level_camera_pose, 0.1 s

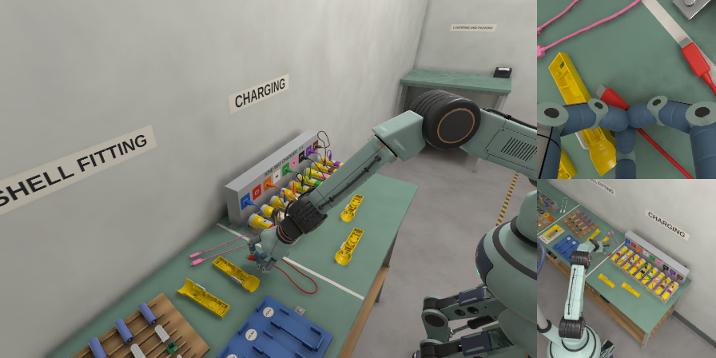R -55 644 577, -52 83 20, 77 56 -30, 1, tips 0 -6 131, 8 4 132, -8 4 133. Base. Camera 679, -2 53 85, 100 4 0
R486661394448583520577556470001t500500500i500500500m500500500 B500500500

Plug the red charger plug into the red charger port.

R486660394448583520577556470000t500504497i490495493m510495493
